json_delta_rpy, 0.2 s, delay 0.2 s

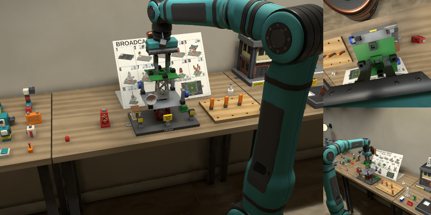R 560 191 221, 1 0 -100, -7 100 0, 31. Camera -605 434 707, 86 -18 -48, -20 -98 0

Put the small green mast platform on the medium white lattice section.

{"arm": {"position": {"x": 0.0, "y": 0.0, "z": -5.1}, "grip": 0.18}}
